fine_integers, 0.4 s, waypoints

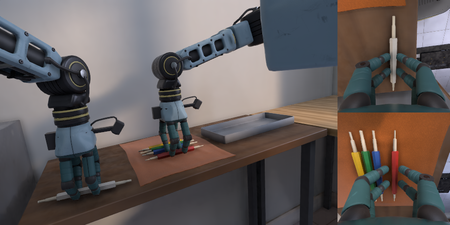R 417 68 21, 0 0 -100, -99 16 0, 19, tips 19 -18 131, 19 18 131, -19 17 131, -19 -17 131. L 378 307 17, 0 0 -100, -96 26 0, 10, tips 19 12 130, 19 -14 131, -19 -14 130, -19 12 130. Base. Camera -17 326 216, 85 -49 -18, -51 -85 -11
41747,6808,2142,-20397,23883,-2,1901,1857,-1761,13131,1857,1759,13091,-1857,1716,13111,-1857,-1711,13081,37810,30726,1685,-19070,24954,-36,970,1855,1220,13036,1857,-1370,13053,-1857,-1354,13031,-1857,1228,13029,0,0,0

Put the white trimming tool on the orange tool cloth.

38292,1227,6820,-20404,23879,0,4076,1857,-2862,13131,1857,2859,13091,-1857,2816,13111,-1857,-2811,13081,37946,23835,5938,-19449,24732,-12,15,1855,516,12794,1857,-180,12579,-1857,-105,12512,-1857,65,12536,-9,-17,-5
